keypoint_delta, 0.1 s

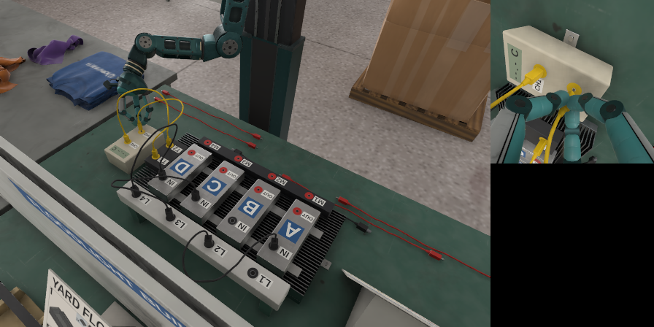R -338 672 794, 7 92 -39, 70 24 67, 2, tips 0 -13 151, 1 1 149, -12 7 151. Base. Camera 769, 2 74 67, 100 -3 0

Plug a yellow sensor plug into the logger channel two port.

R500504500497499497504501504t499520488i489494492m524481479 B500500500
